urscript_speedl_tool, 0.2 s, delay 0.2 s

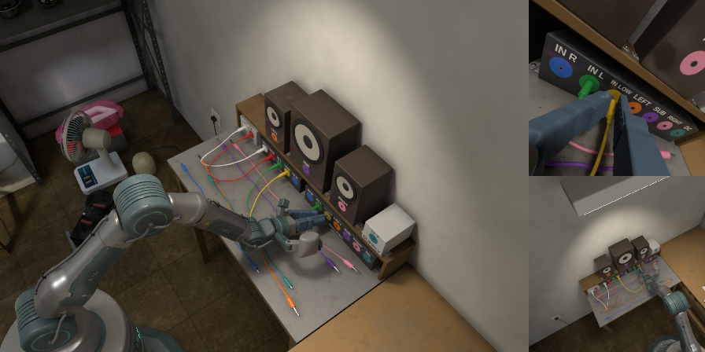R 140 1112 714, 86 31 40, 49 -33 -80, 10. Base. Camera 1167, -2 78 62, 100 3 0

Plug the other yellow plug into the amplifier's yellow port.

speedl(in_tool([0.004, -0.001, 0.000, 0.00, 0.00, 0.00]), a=5)
rq_move(255)
set_base([0.000, 0.000, 0.00])
